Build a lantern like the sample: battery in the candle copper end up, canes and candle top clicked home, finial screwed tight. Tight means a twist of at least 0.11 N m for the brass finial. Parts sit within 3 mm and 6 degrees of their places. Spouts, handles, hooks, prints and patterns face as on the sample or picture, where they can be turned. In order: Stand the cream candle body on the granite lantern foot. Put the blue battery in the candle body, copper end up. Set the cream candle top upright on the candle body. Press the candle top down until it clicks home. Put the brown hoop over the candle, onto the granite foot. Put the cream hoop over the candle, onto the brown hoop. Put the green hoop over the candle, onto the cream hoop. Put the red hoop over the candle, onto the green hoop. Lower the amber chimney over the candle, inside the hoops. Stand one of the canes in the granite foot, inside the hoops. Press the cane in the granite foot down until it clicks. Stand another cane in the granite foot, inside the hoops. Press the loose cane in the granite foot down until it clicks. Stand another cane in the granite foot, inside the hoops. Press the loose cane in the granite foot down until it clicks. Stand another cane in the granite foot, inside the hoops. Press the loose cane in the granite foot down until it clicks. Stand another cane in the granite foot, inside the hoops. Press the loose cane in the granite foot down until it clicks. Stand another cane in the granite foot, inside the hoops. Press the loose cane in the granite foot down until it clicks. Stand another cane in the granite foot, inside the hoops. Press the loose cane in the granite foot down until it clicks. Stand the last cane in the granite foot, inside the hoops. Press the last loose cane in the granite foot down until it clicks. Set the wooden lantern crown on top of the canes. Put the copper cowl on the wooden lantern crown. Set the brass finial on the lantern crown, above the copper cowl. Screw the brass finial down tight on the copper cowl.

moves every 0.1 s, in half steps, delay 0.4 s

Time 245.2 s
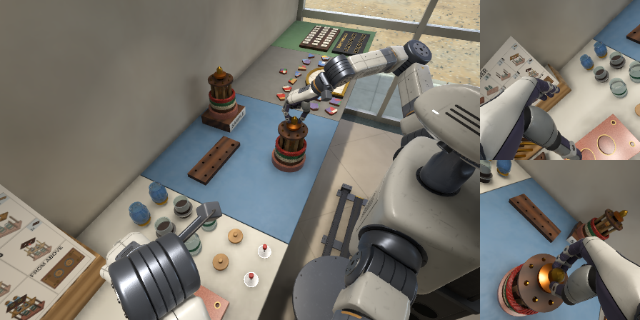C547 R546644430500600499414500551018t514531624i524564625m507563625r490540559l479541554e637601460 L460616289500600500581500441096t515512623i521394624m504394625r487393622l472396602e513620222

R498500501500628497500t505516495r499502499e407396412
R498500501500628497500e416414410
R500500503500630497500e422444423
R498500501500628497500e432460433
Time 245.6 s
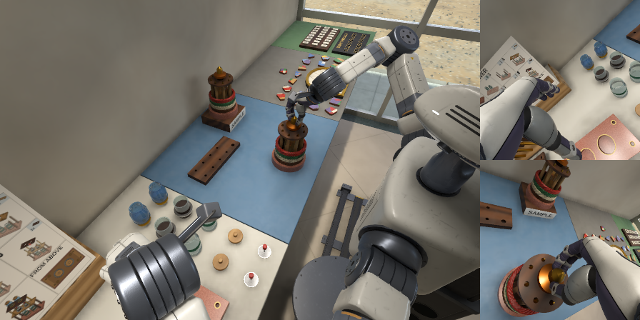C547 R546644430499600499481501598018t513530624i524563625m507563624r490541557l478542552e617585451 L460616289500600500581500441096t515512623i521394624m504394625r487393622l472396602e513620222

R498500501500608497500
R498500501499562498500e473492475
hold
hold
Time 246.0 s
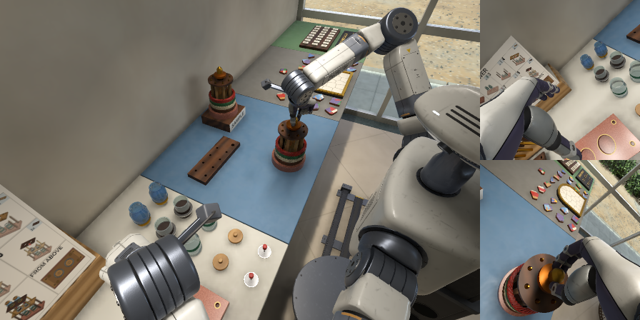C547 R546644430499600500571500571018t514530624i524563625m507562624r490542556l478542551e602571436 L460616289500600500581500441096t515512623i521394624m504394625r487393622l472396602e513620222

R500500500499500498500
Rt504513496i499494498m499495498
R500500500499496498500t501505499i499498499m500498499
R501500502499490498500t500499500i500501500m500501500
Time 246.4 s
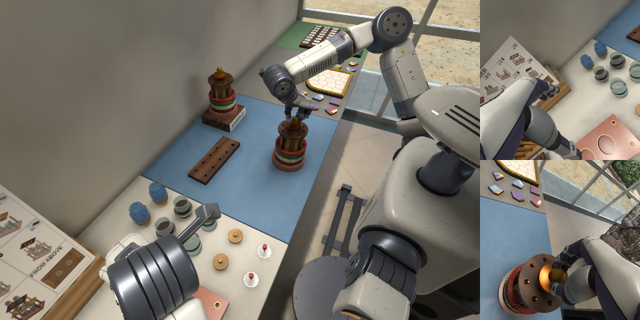C547 R546644430499600500587500549018t514530624i524564625m507563624r490542556l478542551e599570432 L460616289500600500581500441096t515512623i521394624m504394625r487393622l472396602e513620222

R501500502499470498500t500497500i500503500m501503500
R500502500499448498500t500497500i500503500m500504500
R500502500500418500500i500502500
R500500500500394500500m500501500
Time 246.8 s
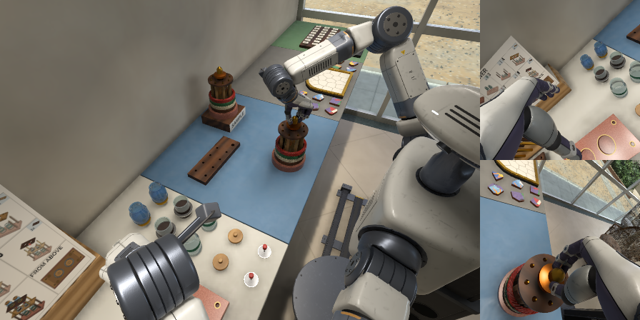C547 R546644430500600500586500550019t514530624i524564625m506563624r490542556l478542551e599570432 L460616289500600500581500441096t515512623i521394624m504394625r487393622l472396602e513620222

R500498500500380500500t500499500m500501500r500499502l500499502e576502534
R502498499500374500500i500501500m500502500r500498506l500499503
R502500499500374500500t501499500i500501501m500502501e603530554
R500500500500374500500l501498503
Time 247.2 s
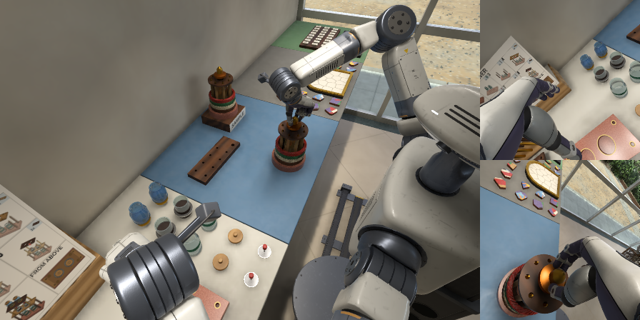C547 R546644430500600500550500587026t514526624i524567625m506567624r490542556l478542551e606570436 L459616289500600500581500441096t515512623i521394624m504394625r487393622l472396602e513620222

R498500501500376500500r500500502l501498503e612570560
R501500502500376500500i500501500r500500502l501499503
R501500502498382501500r500500502l500500502e600588544
R501500502498390501500t500499500r500500502l500500502
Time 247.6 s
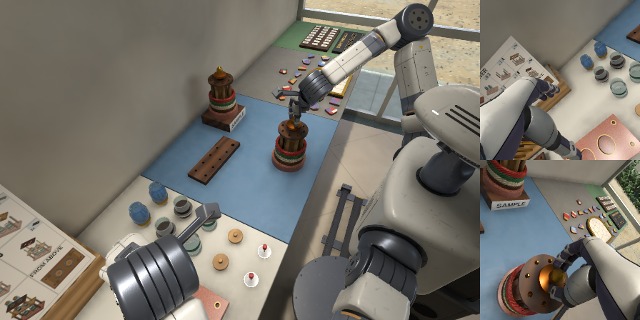C547 R546644430500600500466500594028t515525624i524568625m506569625r490540562l478540555e625575446 L460616289500600500581500441096t515512623i521394624m504394625r487393622l472396602e513621222

R498500501498396501500r500500502l500500502
R497500502500398500500
R497500502500400500500e503576528
R498500501500398500500e478584531
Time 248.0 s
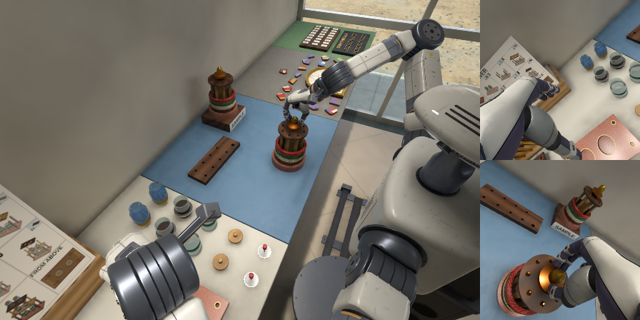C547 R546644430500600500412500548029t515525624i524569625m507569625r490540564l479539558e644592455 L460616289500600500581500441096t515512623i521394624m504394625r487393622l472396602e513621222

R501502502497392500500e458584530
R501502502499388498500
R500502500500382500500
R498500497498410501500
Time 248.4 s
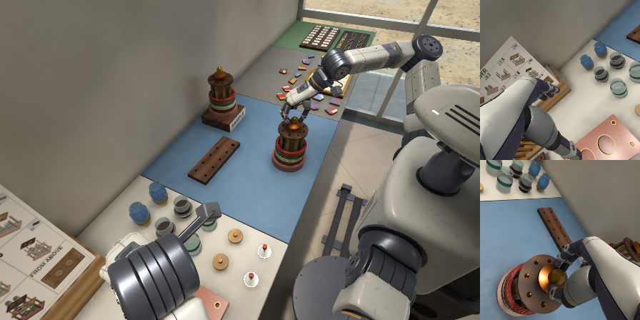C547 R546643430500600501402500480030t515525624i524569625m507569625r490540566l479539559e646607461 L460616289500600500581500441096t515512623i521394624m504394625r487393622l472396602e513620222

R498500497498452501500
R500500500
hold
hold
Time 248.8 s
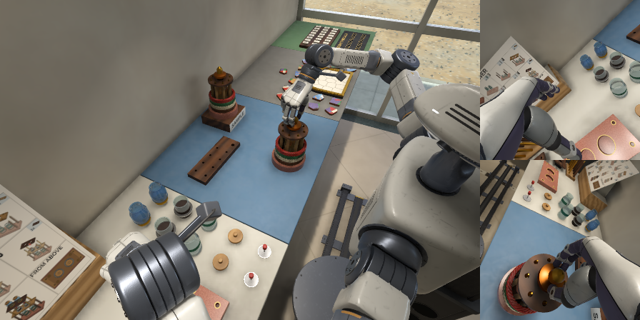C547 R546644430500600500443500418030t515525624i524569625m507569625r490540566l479539559e633615464 L460616289500600500581500441096t515512623i521394624m504394625r487393622l472396602e513620222

R498500501500506500500t500504500i500495500m500495500
R498500501500510500500
R500500500500512500500t500504500i500495500m500495500
R502500499500514500500t500499500i500494500m500495500
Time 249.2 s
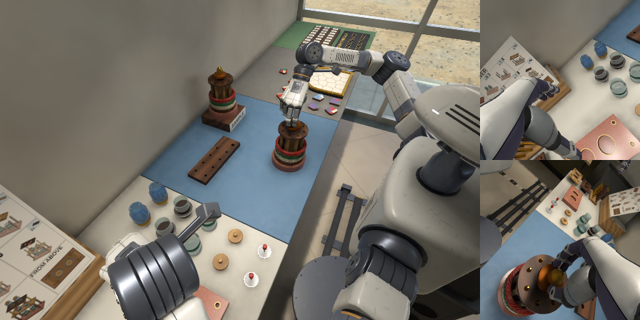C547 R546644430500600500453500412030t515525624i524569625m507569625r490540566l479539559e632615464 L460616289500600500581500441096t515512623i521394624m504394625r487393622l472396602e513620222

R500500500500524500500i500494500m500495500
R500500500500540500500t501500500i499499500m500499500
R501500502502568499500t501509499i499498499m500498499
R501500502502592499500t501514497i498494498m499495497r500500497l501500498e555482490
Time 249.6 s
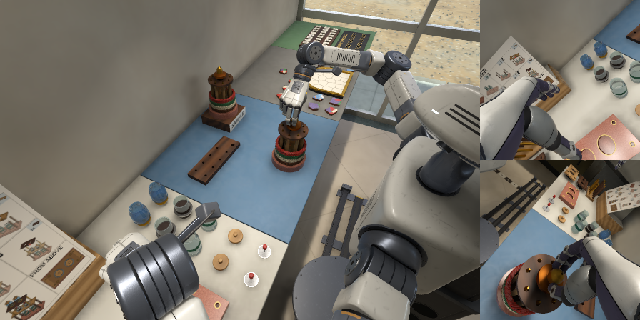C547 R546644430500600500448500415022t515527624i524564626m506564625r490540566l479539559e634615464 L460616289500600500581500441096t515512623i521394624m504394625r487393622l472396602e513621222

R501500502500604500500t501518495i499491497m499492496
R500500500498606501500t501516495r500500497l501500497
R500500500498606501500t501516495i498489496m500491496r500500497l501500497
R500500500500604500500
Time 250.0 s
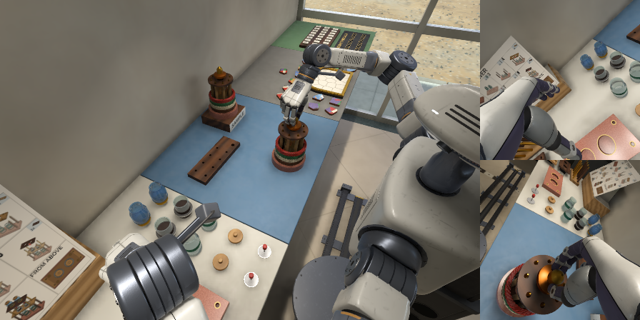C547 R546644430501600500422501438020t515528624i524563626m507562626r490540566l479539559e642613463 L459616289500600500581500441096t515512623i521394624m504394625r487393622l472396602e513621222

R500500500500606500500r500500497l500500498e463452492
R500500500500612500500r500501497l500500498
R500500500500616500500
R500500500502596499500r500501497l500501498e418442482
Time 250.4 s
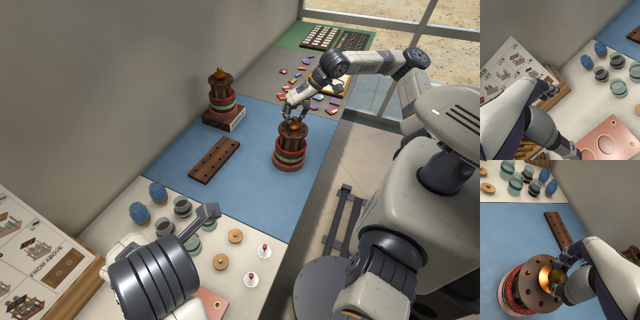C547 R546644430500600499400500505018t515529624i524562625m506561625r490540562l479539556e645609461 L460616289500600500581500441096t515512623i521394624m504394625r487393622l472396602e513620222

R499500498502568499500
R500498500500548500500
R500500500500542500500t502517495i499491497r500501499l500501499
R500500500500542500500
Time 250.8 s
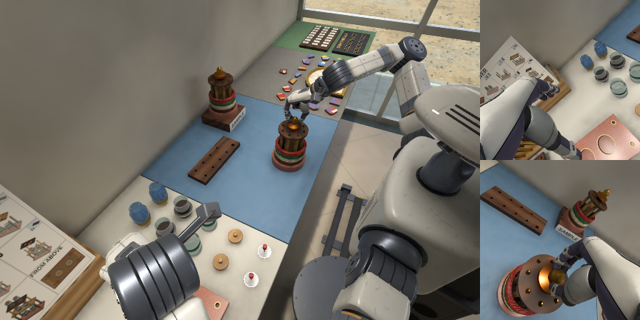C547 R546644430500600500431500573018t514529624i524562625m506561625r490541559l479539553e631597459 L460616289500600500581500441096t515512623i521394624m504394625r487393622l472396602e513620222

R499500498500544500500e458474483
R499500498499568498500r499501499l500501499e450436457
R500500500499598498500t502513497i498493498m500493498e434400425
R499500498502620499500t502512497m500494498r500501499e424398407
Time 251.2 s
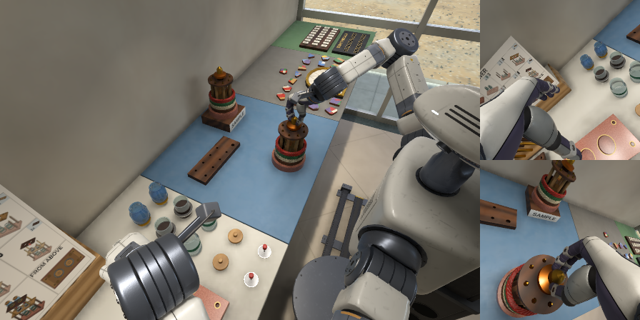C547 R546644430500600500460500592018t514529624i524561625m506561625r490541557l478541552e622593456 L460616289500600500581500441096t515512623i521394624m504394625r487393622l472396602e513620222

R499500498502626499500t502513497e425426416
R500500500500628500500t502515496i499492498m499492497r500501500e430454430
R498500501500624500500t503516495i499491497
R498500501500588500500t503517495i498490497m499491496
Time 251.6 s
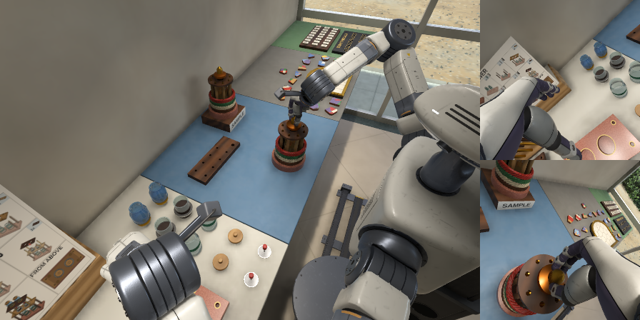C547 R546644430500600499512501599018t514528624i524561625m507561625r490542556l478542551e611577444 L460616289500600500581500441096t515512623i521394624m504394625r487393622l472396602e513620222

R498500501500540500500i498491497
R500500500
hold
Rt502513497i499493498m500494498
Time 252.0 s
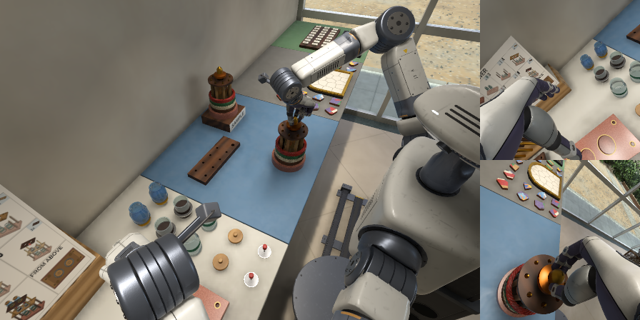C547 R546644430500600500583499556018t514529624i524561625m506561625r490543556l478542551e599572434 L460616289500600500581500441096t515512623i521394624m504394625r487393622l472396602e513620222

Rt501507499i499496499m500496499
R500500500500494500500t500501500i500499500m500499500
R500502500500482500500t500498500i500502500m500501500
R498502501500462500500t500497500i500504500m500504500e516494501
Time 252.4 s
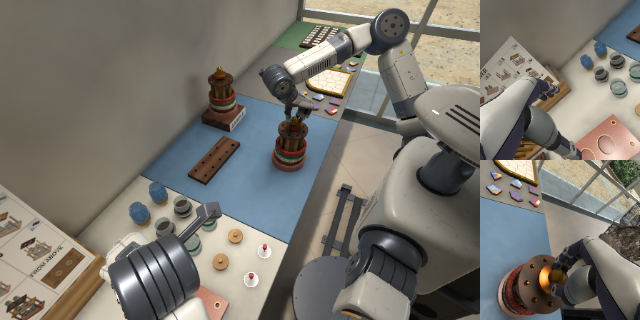C547 R546644430500600500587500548018t514529624i524561625m506561625r490543556l478542551e599572434 L460616289500600500581500441096t515512623i521394624m504394625r487393622l472396602e513620222

R498500501498436501500t500495500i500507500m500507500r500499501l500499501
R500500500498408501500m500507500r500499502l501497503
R503498500500386500500t501500500r500498506l500499504e565498529
R501500502500378500500i499501500m501501500r500499504l501499503
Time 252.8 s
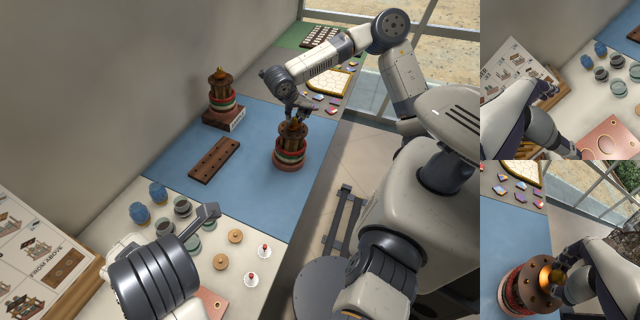C547 R546644430500600500581500559022t514526624i524564626m506563626r490543556l478542551e600572435 L460616289500600500581500441096t515512623i521394624m504394625r487393622l472396602e513621222

R500500500500376500500r500499507l501500505e594520546
R500500500500374500500
R501500502500374500500l500500504e614558556
R501500502498376501500
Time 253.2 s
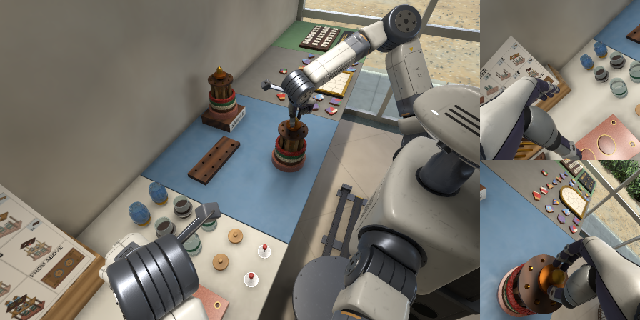C547 R546644430500600500522500598031t515524624i524569626m506570626r490541561l478540554e611572440 L460616289500600500581500441096t515512623i521394624m504394625r487393622l472396602e513620222

R501500502498380501500r500500501
R500500500500386503500e591584538
R498500501501392502500
R498500501498398501500
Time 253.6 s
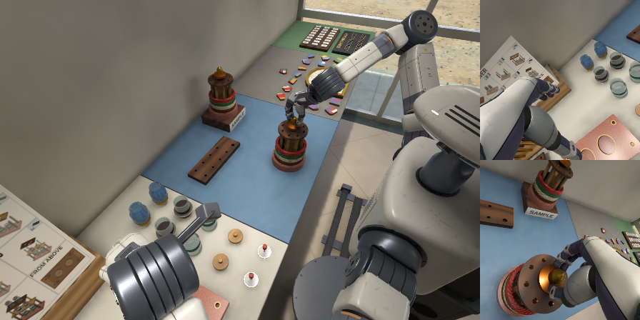C547 R546644430501600500432501573030t515525624i523570626m507569626r490541565l478539559e633582451 L460616289500600500581500441096t515512623i521394624m504394625r487393622l472396602e513621222

R498500501497400500500
R500500503497402500500e497570524
R498500501500398500500e472580530
R501502502500392500500
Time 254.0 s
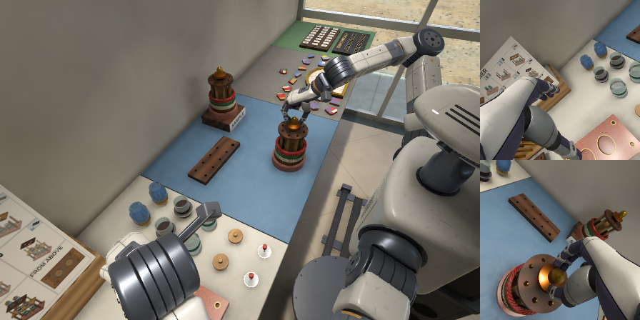C547 R546644430500600501401500516030t515525624i523570626m507569626r490541566l478539559e647598457 L460616289500600500581500441096t515512623i521394624m504394625r487393622l472396602e513620222

R500502503500386500500
R499500498498384501500
R498500497498422501500
hold
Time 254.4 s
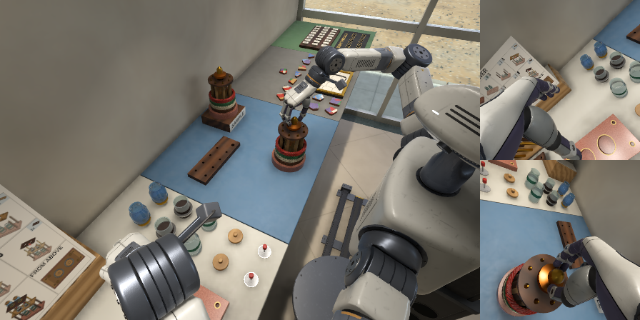C547 R546644430501600500414501450030t515525624i523570626m507569626r490541566l478539559e643611462 L460616289500600500581500441096t515512623i521394624m504394625r487393622l472396602e513620222

hold
R503500500500500500500
hold
hold
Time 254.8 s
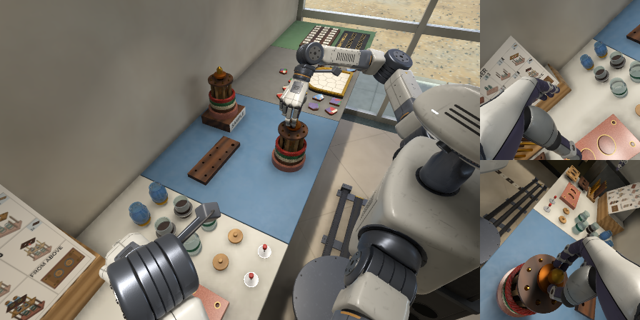C547 R545644430500600500453500412030t515525624i523570626m507569626r490541566l478539559e632613463 L459616289500600500581500441096t515512623i521394624m504394625r487393622l472396602e513621222

R498500501500504500500t500505500i500493500m500494500
R500500500500510500500
R500500500500512500500t500505500i500493500m500494500
R500500500500514500500t500500499i500498500m500494500
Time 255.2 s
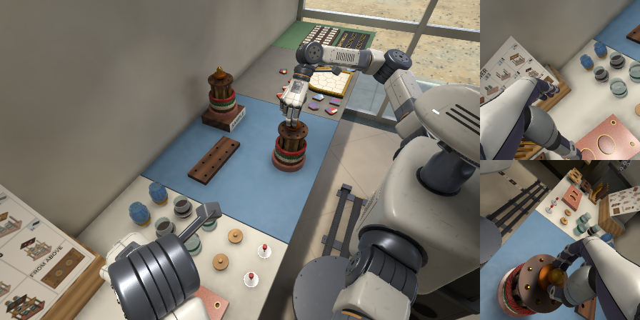C547 R546644430500600499453500412030t515525624i523570626m507569626r490541566l478539559e632613464 L459616289500600500581500441096t515512623i521394624m504394625r487393622l472396602e513620222

R500500500500524500500t501503499i500496499m500498499
R501500502502540499500t501511498i499493498m499496498r500500498l501500499
R501500502502566499500t502514496i499492497m499495497r500500497l501500497
R501500502501592502500t502513497
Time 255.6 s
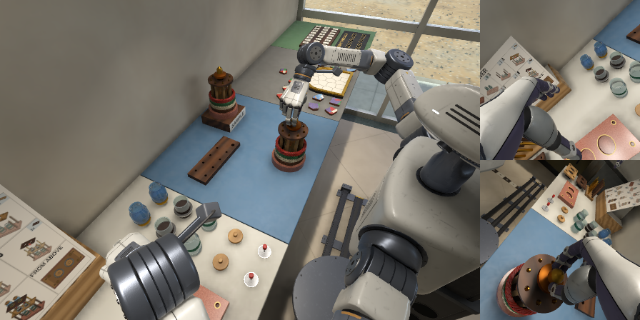C547 R546644430500600499445500416021t515527624i524564626m507563626r490541566l478539559e634613463 L460616289500600500581500441096t515512623i521394624m504394625r487393622l472396602e513620222

R501500502501604502500t502513496i499491497m500494497r500500497l501500497e553482489
R500500500500606500500t501514496m500493497r500500497
R500500500500606500500t501516495i498489497l500500498
R500500500498606501500t502517495m500492497r500500497l500500498
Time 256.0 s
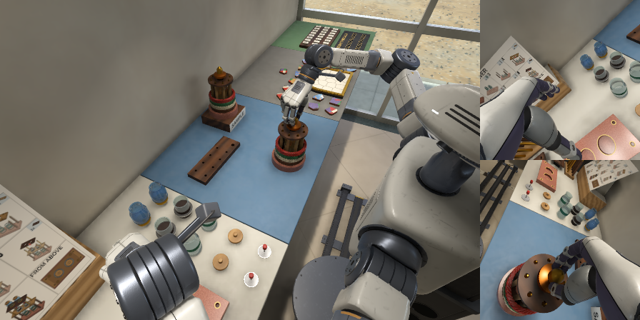C547 R546644430501600500416501445018t515530624i524563626m506562625r490540563l479539557e642613463 L460616289500600500581500441096t515512623i521394624m504394625r487393622l472396602e513621222

R500500500500606500500l500500498e465452493
R497500500500610500500r500501497l500501498
R497500500500616500500l500501498e416428482
R497500500500622500500
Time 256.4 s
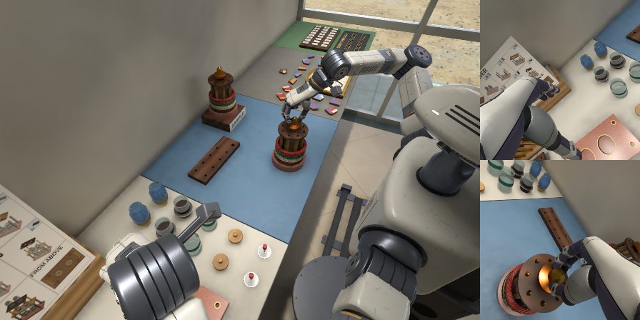C547 R546644430500600500403500524018t515530624i524563626m506562625r490540560l479540554e645607461 L460616289500600500581500441096t515512623i521394624m504394625r487393622l472396602e513620222

R498500501500626500500r500501498l500501499e386428464
R499502498502628499500e387416445
R499502498500628497500e400398419
R500500500499628498500r499501499l500501499e413408412
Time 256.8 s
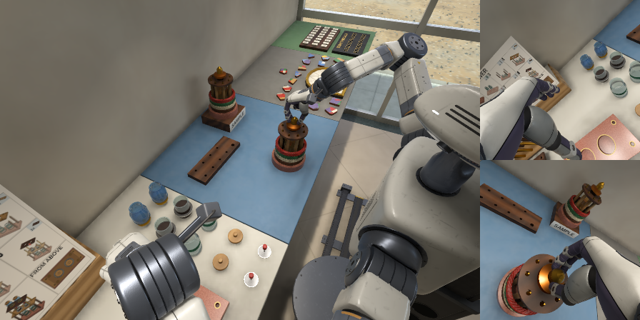C547 R546644430500600499440500580018t515529624i524562626m507562625r490541558l479541552e630595458 L460616289500600500581500441096t515512623i521394624m504394625r487393622l472396602e513620222

R498500501499628498500e422432418
R498502501500630500500e426460435
R498502501499624498500e439470443
R498500501497588500500
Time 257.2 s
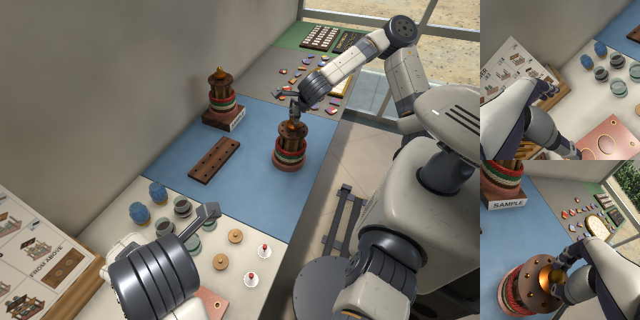C547 R546644430500600500533500594018t514529624i524562626m507562625r490542556l478542551e611577444 L460616289500600500581500441096t515512623i521394624m504394625r487393622l472396602e513620222

R498500501498542501500t504518495r500501500
hold
Rt505517495i498491497m499493497
Rt505518495i498490497
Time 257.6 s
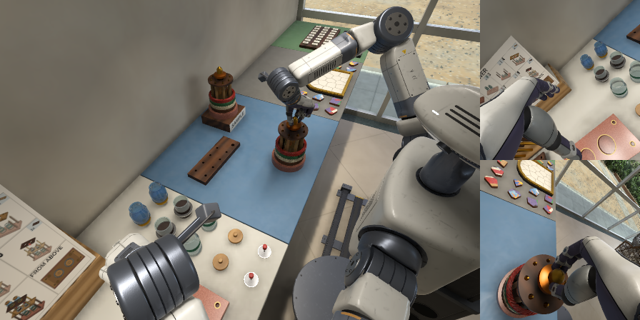C547 R546644430500600501585499553018t513529624i524562626m507562625r490543556l478542551e599570433 L459616289500600500581500441096t515512623i521394624m504394625r487393622l472396602e513620222

Rt503511497i499494498m500496498
R498502501499494498500t500502500i500499500m501499500
R498502501499482498500t499498500i500501500m501502500e504496495
R498500501500462500500t499496500i500503500m500504500
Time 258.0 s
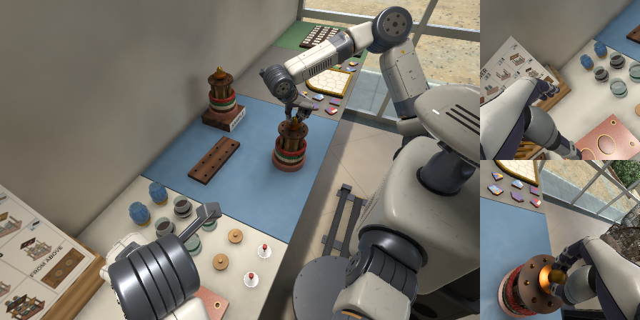C547 R546644430500600501587500549018t515529624i524562626m506561625r490543556l478542551e599570433 L460616289500600500581500441096t515512623i521394624m504394625r487393622l472396602e513621222

R500500500498438501500t500495500i500507500m500506500r500499501l500499501
R500500500498406501500m500506500r500500503l501497503
R500500500500384500500t501499500i500504500m500504500r500499504l500499504e565498529
R500500500500374500500m500501500r500498507l501498504
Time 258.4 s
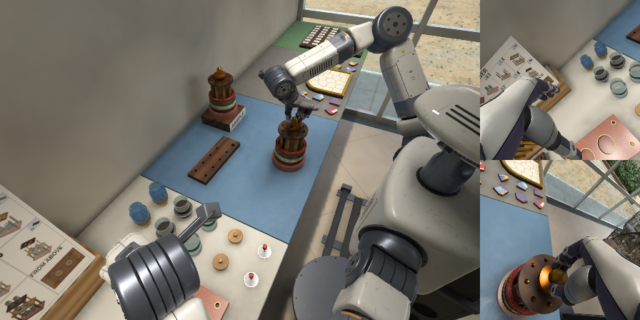C547 R546644430500600500580500559022t514527625i524564626m507564625r490543556l478542551e600570432 L460616289500600500581500441096t515512623i521394624m504394625r487393622l472396602e513620222

R502500499500372500500i500499500l501499505e598522551
R500500500500370500500t500501500r500500503
R500500500500374500500r500500502l500500503e617562564
R500500500498376501500r500500502
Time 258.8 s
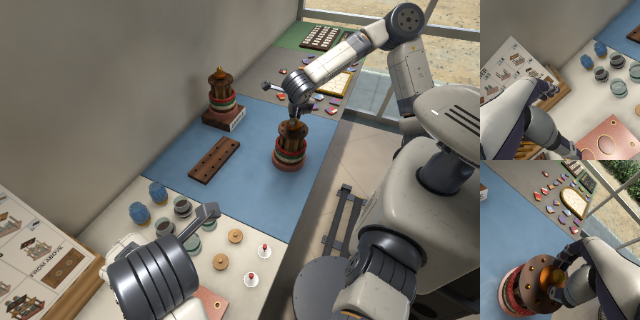C547 R546644430500600500520500598031t515524625i524570626m507570625r490542560l478540555e612570438 L460616289500600500581500441096t515512623i521394624m504394625r487393622l472396602e513620222

R501500502498380501500e607586549
R501500502500388503500r500499501
R501500502500398503500l501500501
R498500501500400500500
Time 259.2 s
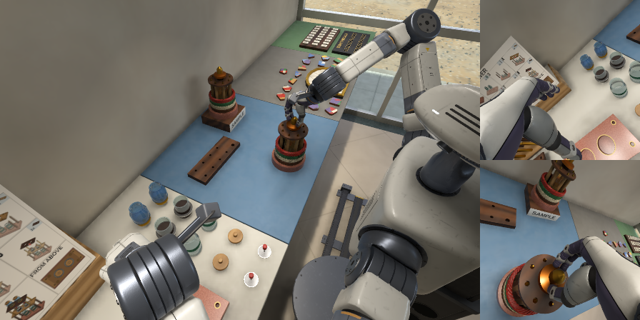C547 R546644430501600500429501571029t515524625i524569626m507569625r490541565l478539559e633581450 L460616289500600500581500441096t515512623i521394624m504394625r487393622l472396602e513621222

R498500501500400500500e517570524
R498500501500400500500e495578528
R500502503498396501500e469584529
R500502503499392498500e447568526
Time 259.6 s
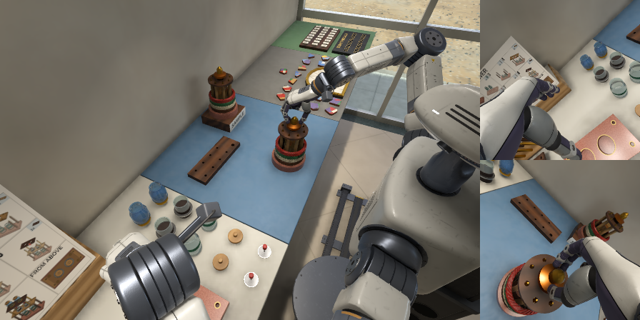C547 R546644430500600500401500515029t515525625i524569626m507569625r490540566l479539560e647597457 L460616289500600500581500441096t515512623i521394624m504394625r487393622l472396602e513621222

R498502501499384498500
R499500498500376500500
R499500498498406501500
R499500498498452501500
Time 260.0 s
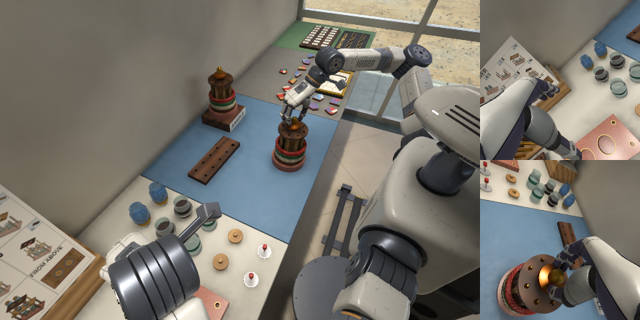C547 R546644430501600500421501439029t515525625i524569626m507569625r490540566l479539560e643612462 L460616289500600500581500441096t515512623i521394624m504394625r487393622l472396602e513620222

hold
hold
hold
R500500500502504499500t500505500i500493499m500495500
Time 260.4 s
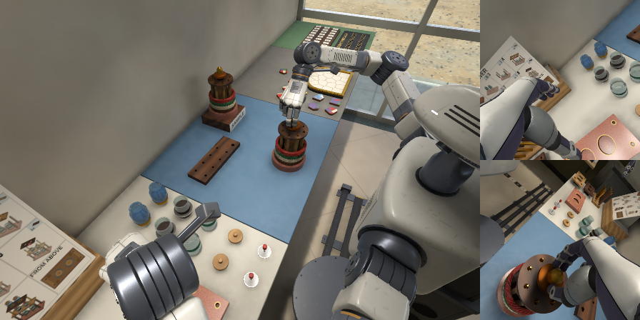C547 R545644430500600499462499408029t515525625i524569626m507569625r490540566l479539560e630615464 L459616289500600500581500441096t515512623i521394624m504394625r487393622l472396602e513620222

R500500500500510500500
R500500500500512500500t500505500i499493500m500495500
R500500500500514500500t500500499i499500500m500495500
R500500500500524500500m500495500
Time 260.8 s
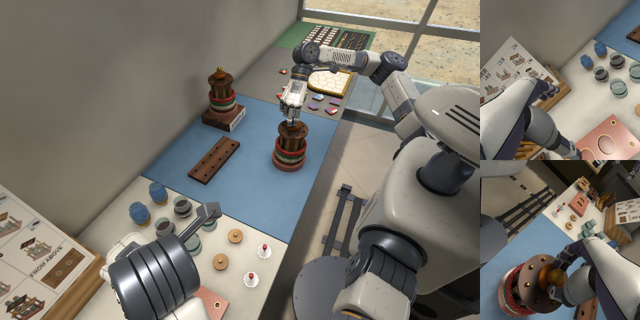C547 R546644430500600500462500408027t515525625i524567626m507568625r490540566l479539560e630615464 L460616289500600500581500441096t515512623i521394624m504394625r487393622l472396602e513620222

R500500500500540500500t501501500i500498500m500499500
R501502502502568499500t501512498i499492498m499497498r500500499l500500499e554492496
R501502502502594499500t502520495i499488497m499493496r500500497l500500497
R503502500501606502500t503522493i498488496m499491496l501500497
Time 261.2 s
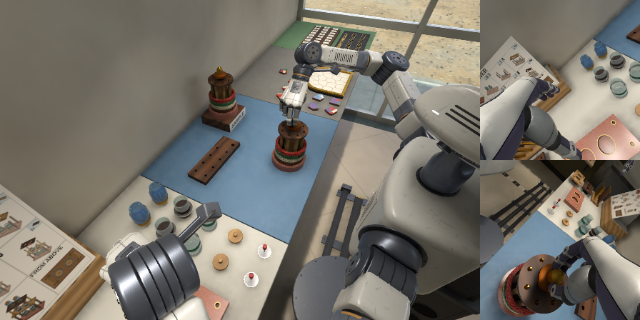C547 R546644430500600500451500413021t514527624i524564626m507563626r490540566l479539560e632615464 L460616289500600500581500441096t515512623i521394624m504394625r487393622l472396602e513620222

R500504500500606503500t504524491i498486495m500489495r500500497e546482489
R500504500500598503500t504526491i497485495m500488495r500500497l501501497
R500504500500590500500t505526491
R500504500500584500500r500500497l500500498
